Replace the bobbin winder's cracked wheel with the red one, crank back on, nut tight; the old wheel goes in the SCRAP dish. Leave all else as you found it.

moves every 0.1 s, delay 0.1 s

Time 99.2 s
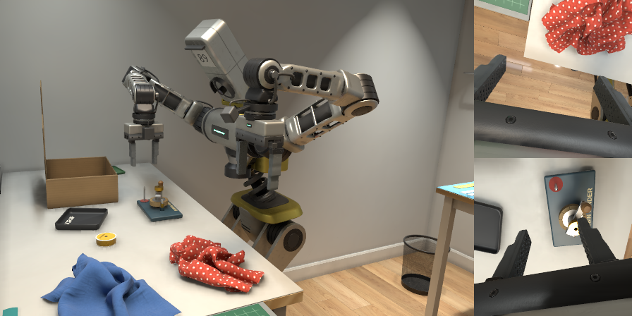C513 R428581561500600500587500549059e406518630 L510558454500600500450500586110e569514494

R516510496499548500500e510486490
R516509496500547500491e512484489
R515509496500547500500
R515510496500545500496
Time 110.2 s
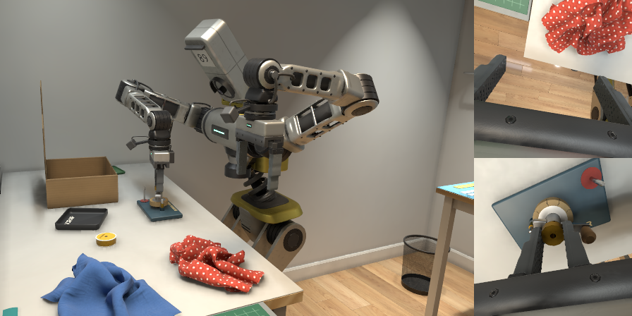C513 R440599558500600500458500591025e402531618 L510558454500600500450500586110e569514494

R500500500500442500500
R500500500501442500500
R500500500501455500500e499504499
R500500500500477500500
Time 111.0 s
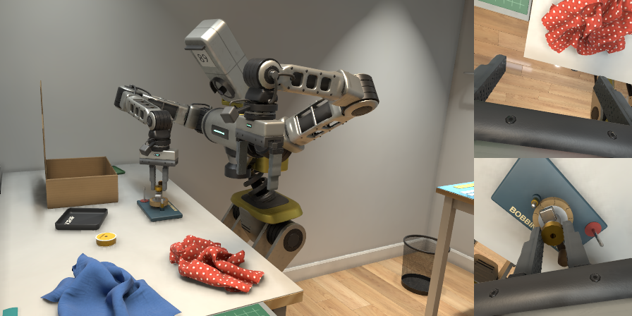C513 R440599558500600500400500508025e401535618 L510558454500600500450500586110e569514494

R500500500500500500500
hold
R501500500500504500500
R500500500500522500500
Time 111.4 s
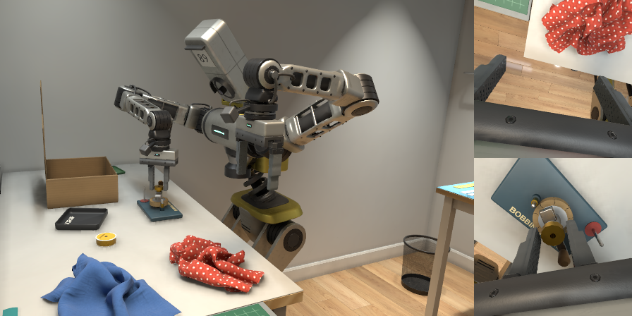C513 R440599558500600500400500508033e401535618 L510558454500600500450500586110e569514494

R500500500500541500500
R500500500500551500500
R500501500500553500500e503490500
R500500500500553500500
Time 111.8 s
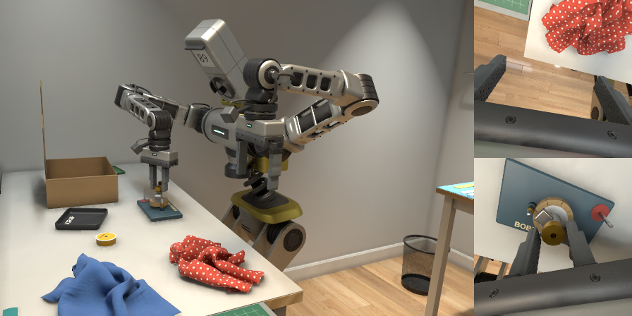C513 R440599558500600500417500555033e401533618 L510558454500600500450500586110e569514494

R500500500500553500500
R500500500500553500500
R500500499500554500500e505488499
R500500500500554500500
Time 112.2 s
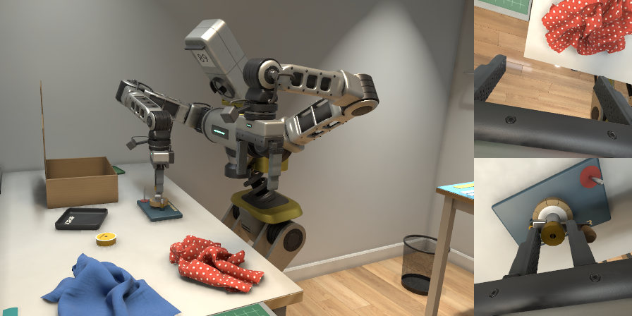C513 R440599558500600500480500598033e403530618 L510558454500600500450500586110e569514494

R500500500500553500500
R500500500500553500500
R500500500500553500500e506487499
R500500500500553501500
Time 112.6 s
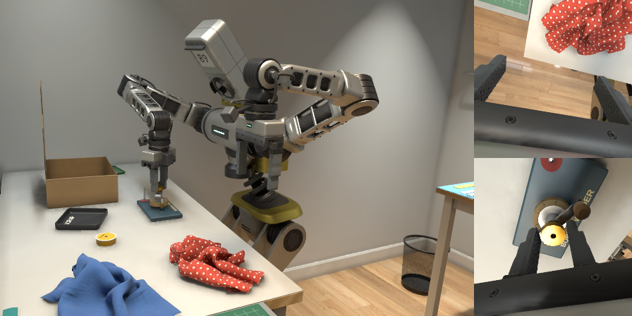C513 R440599558500600500556500583033e405525617 L510558454500600500450500586110e569514494

R500500500500553501500
R500500500500553500500
R500499500500553500500e508486500
R500499500499553500500
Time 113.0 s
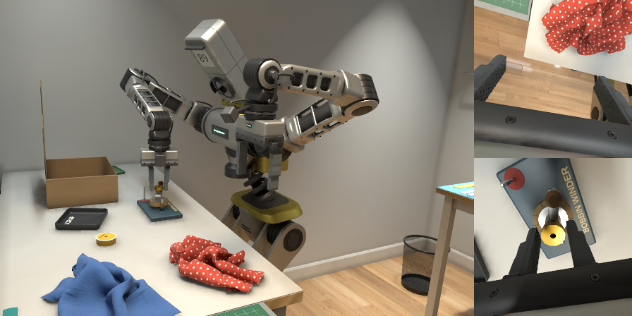C513 R440599558500600500598500520033e407519617 L510558454500600500450500586110e569514494

R500500500500553500500
R500501500500553500500e511484497
R500500500500553500500
R501499500500553500500
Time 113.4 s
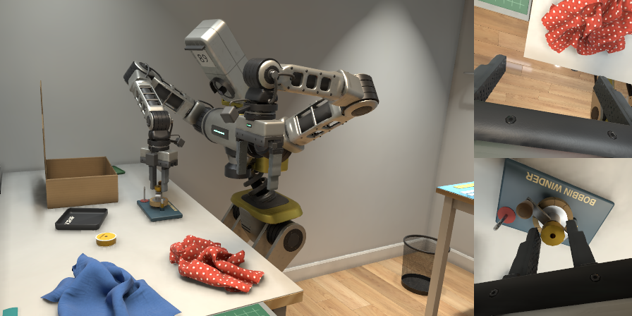C513 R440599558500600500588500453033e412513616 L510558454500600500450500586110e569514494

R500500500500553500500
R500500500500553501500
R500500500500550500500
R500500500500532500500
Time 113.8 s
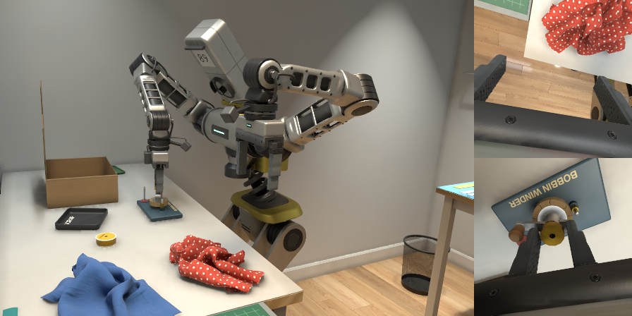C513 R440599558500600500520500402033e417506615 L510558454500600500450500586110e569514494

hold
hold
hold
R500500500500500500467
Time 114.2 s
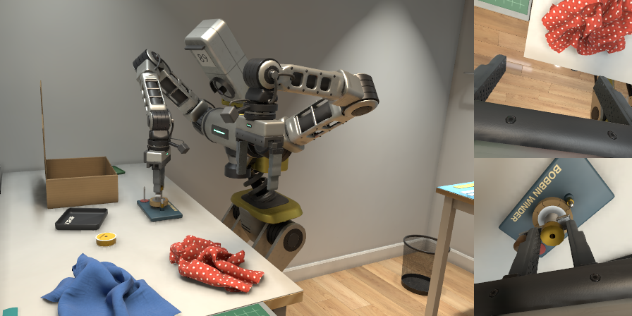C513 R440599558500600500491500400033e420504614 L510558454500600500450500586110e569514494

hold
hold
hold
R500500500500487500500
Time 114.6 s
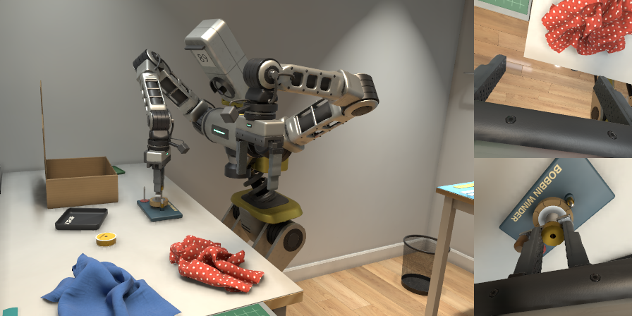C513 R440599558500600500491500400025e420504614 L510558454500600500450500586110e569514494

R500500500500465500500
R500500500500449500500e486514504
R500500500500444500500
R500500500500444500500
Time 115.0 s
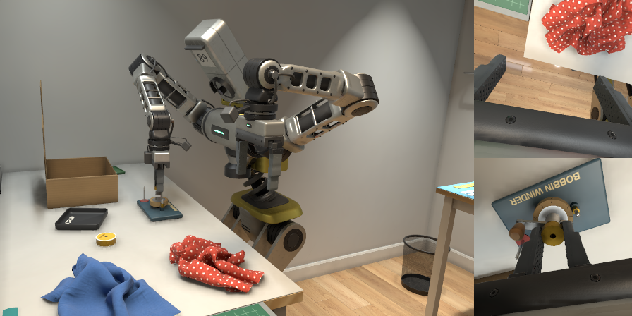C513 R440599558500600500544500410025e416508615 L510558454500600500450500586110e569514494

R500500500500444500500
R500500500500444500500
R500500500501443500500e491514501
R500500500501443500500
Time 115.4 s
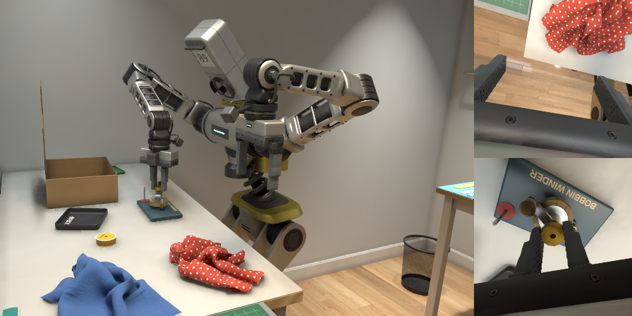C513 R440599558500600500596500472025e410515617 L510558454500600500450500586110e569514494

R500500500500444500500
R500500500500444500500e492513501
R500500500501443500500
R500500500500443500500
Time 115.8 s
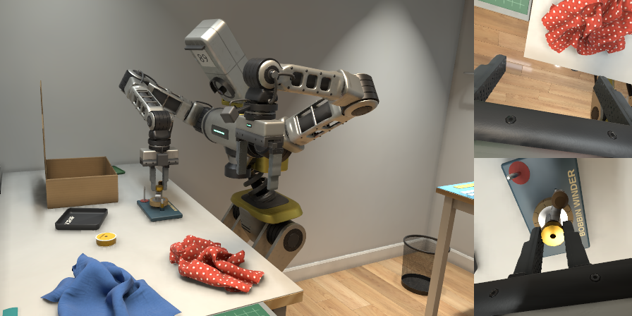C513 R440599558500600500585500552025e406521617 L510558454500600500450500586110e569514494

R500500500500444500500e495511501
R500500500501444500500
R500500500500443500500
R500500500500443500500
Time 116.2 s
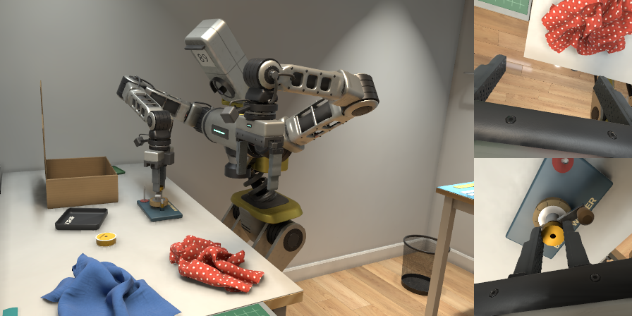C513 R440599558500600500519500598025e404526618 L510558454500600500450500586110e569514494

R500500500501444500500e497509499
R500500500501444500500
R500500500501443500500
R500500500501443500500e498507499
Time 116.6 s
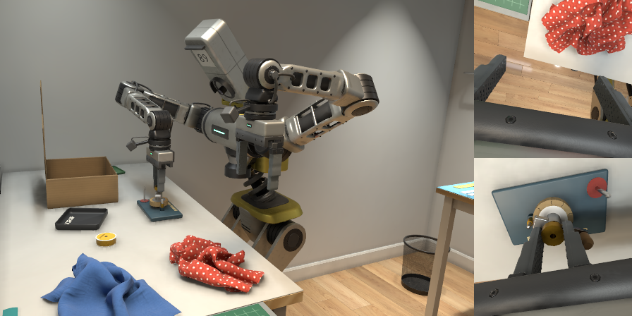C513 R440599558500600499449500586025e402531618 L510558454500600500450500586110e569514494

R500500500501444500500
R500500500501444500500
R500500500500443500500
R500500500500455500500
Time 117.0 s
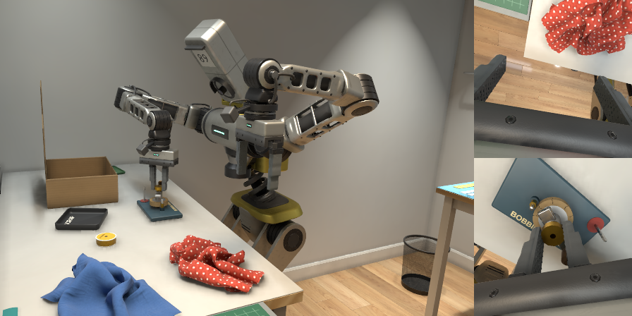C513 R440599558500600500400500509025e401535618 L510558454500600500450500586110e569514494

R500500500500478500500
hold
hold
R500500500500500500510
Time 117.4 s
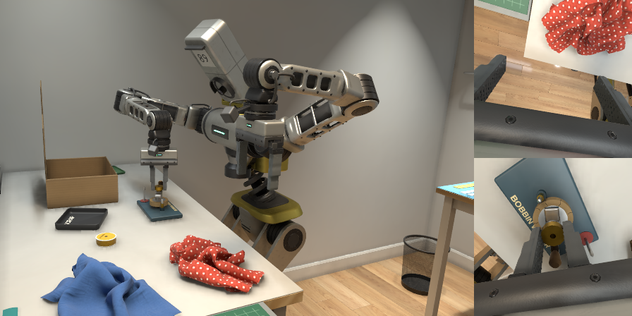C513 R440599558500600500402500479025e400538618 L510558454500600500450500586110e569514494

R500500500500500500508
hold
hold
R500500500500504500500
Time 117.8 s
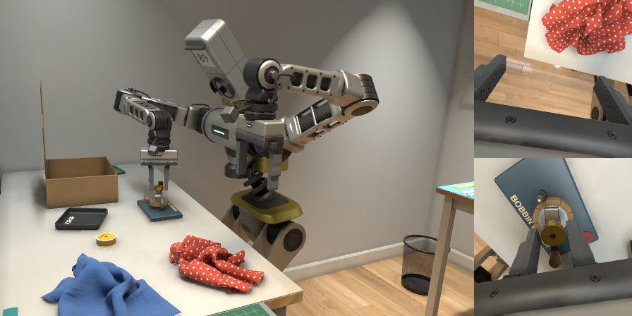C513 R440599558500600500402500479033e400538618 L510558454500600500450500586110e569514494

R500500500500523500500e502494499
R501500500500545500500
R501500499500555500500
R500500500501557500500e503489499
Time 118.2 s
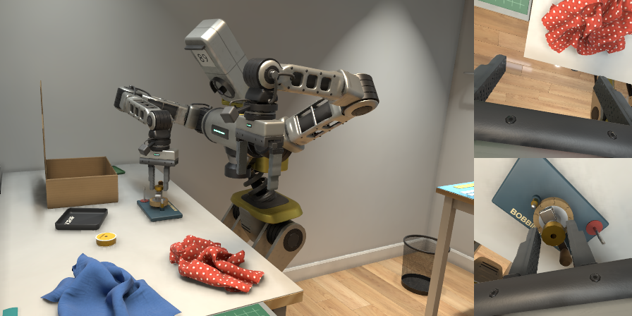C513 R440599558500600499401500513033e401536618 L510558454500600500450500586110e569514494

R499500500500557500500
R500500500500557500500
R500500500500558500500e504489500
R500500500500558500500
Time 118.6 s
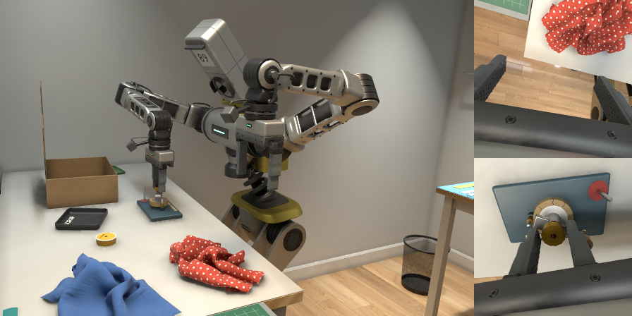C513 R440599558500600500443500582033e402532618 L510558454500600500450500586110e569514494

R500499500500557500500
R500500501500557500500
R500500500500557500500e506487499
R500500500500557500500
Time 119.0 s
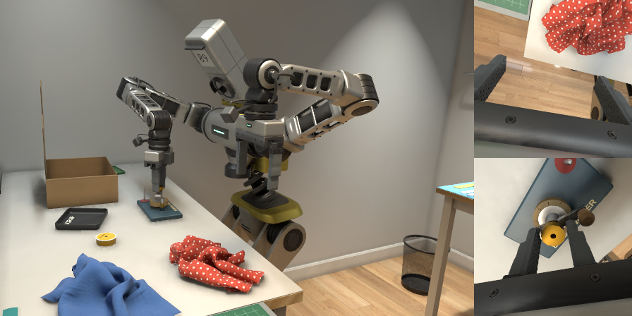C513 R440599558500600500534500594033e403527618 L510558454500600500450500586110e569514494

R500500500500557500500
R500500500500557501500
R500500500500558501500e509484498
R501500500500558500500
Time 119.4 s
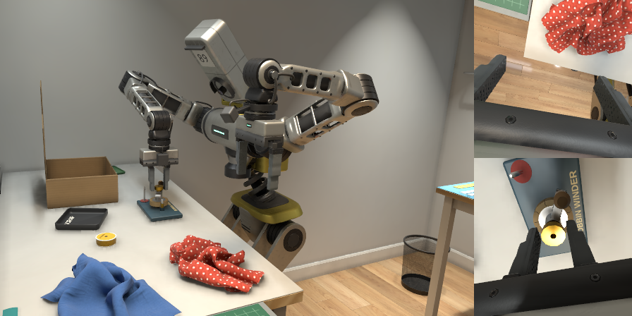C513 R440599558500600500593500537033e406522617 L510558454500600500450500586110e569514494

R500500500500557500500
R499500500500557500500
R500499500500557500500e512482498
R501500500500557500500
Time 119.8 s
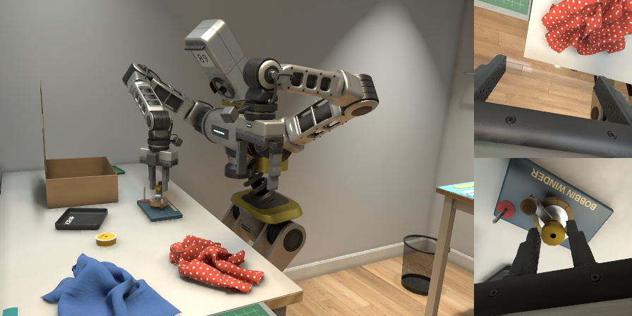C513 R440599558500600500593500464033e410516617 L510558454500600500450500586110e569514494

R500500500500557501500
R500500500500557501500
R500500500500558500500
R500500500500558500500
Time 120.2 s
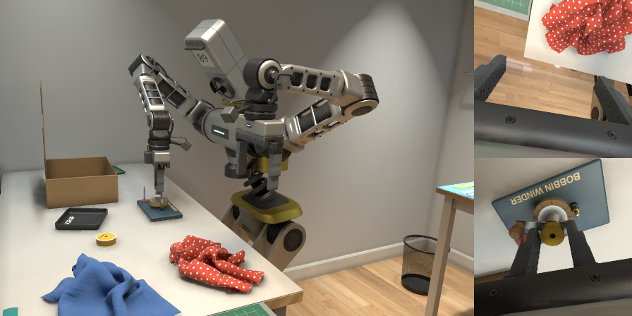C513 R440599558500600500536500407033e416508615 L510558454500600500450500586110e569514494

R500500500500557500500
R500499500500553500500
R500500500500534500500
R500500500
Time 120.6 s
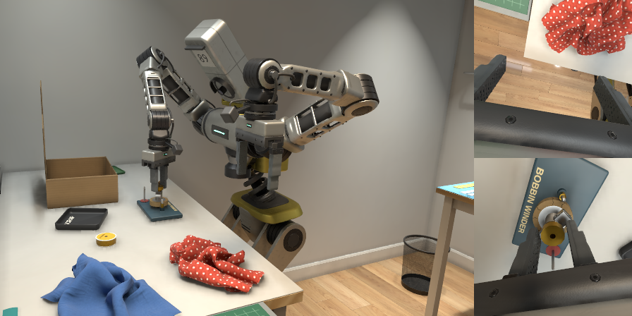C513 R440599558500600500455500411033e423501613 L510558454500600500450500586110e569514494

hold
hold
R500500500500500500467
hold
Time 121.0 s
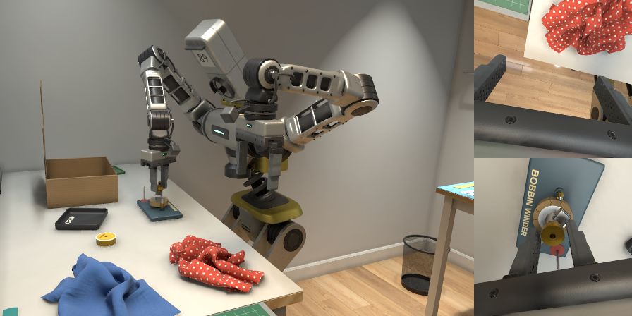C513 R440599558500600500445500416033e424501613 L510558454500600500450500586110e569514494

hold
hold
R500500500500487500500
R500500500500465500500
R500500500500449500500e484513505
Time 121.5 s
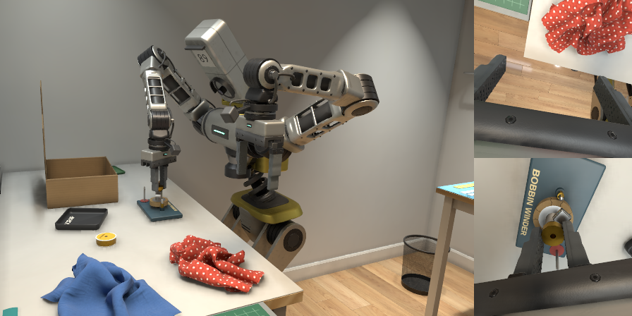C513 R440599558500600500451500413025e423501613 L510558454500600500450500586110e569514494

R500500500500444500500
R500500500500444500500
R500500500500444500500
R500500500500444500500
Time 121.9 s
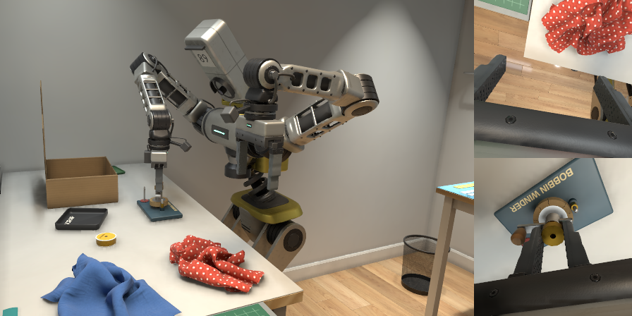C513 R440599558500600500517500401025e416508615 L510558454500600500450500586110e569514494

R500500500500443500500
R500500499500443500500e489515502
R500500499500444500500
R500500499500444500500
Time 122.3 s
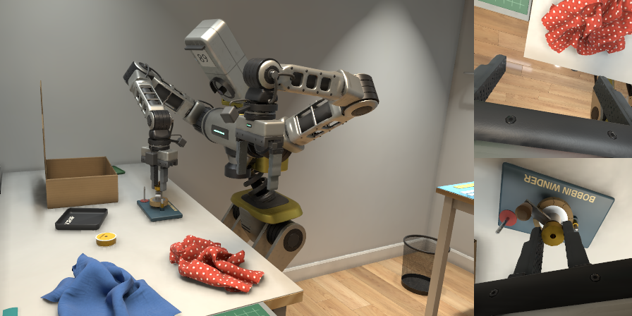C513 R440599558500600500585500447025e410515617 L510558454500600500450500586110e569514494

R500500499500443500500e492514501
R500500499500443500500
R500500499501443500500
R500500499501444500500e494512499
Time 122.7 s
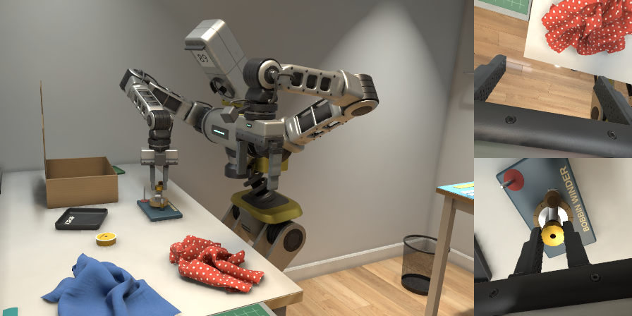C513 R440599558500600500593500537025e406521618 L510558454500600500450500586110e569514494

R500500499500444500500
R501500499500443499500
R501500499500443499500e496510500
R501500500500443500500
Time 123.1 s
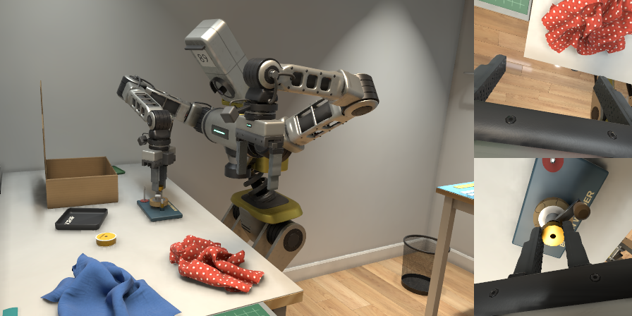C513 R440599558500600500535500594025e403527618 L510558454500600500450500586110e569514494

R501500500500444500500
R501500500500444499500
R501500500501443500500e497509499
R501500500501443500500
